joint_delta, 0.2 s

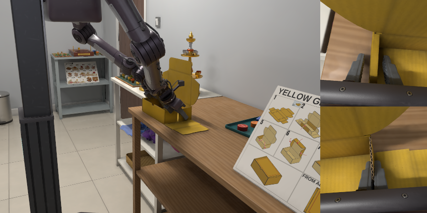R joints 30 15 -84 64 15 -46 72, 527 -27 24, 66 1 -75, 2 -100 0, 2. L joints 20 36 -64 78 1 -40 71, 518 196 27, 58 2 -81, 4 -100 0, 32. Torso joints 924. Base. Camera -161 -1137 456, 43 86 -28, 90 -44 2

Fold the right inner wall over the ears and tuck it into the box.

R500495486491527504499540 L500500500499501501500468 B500500500
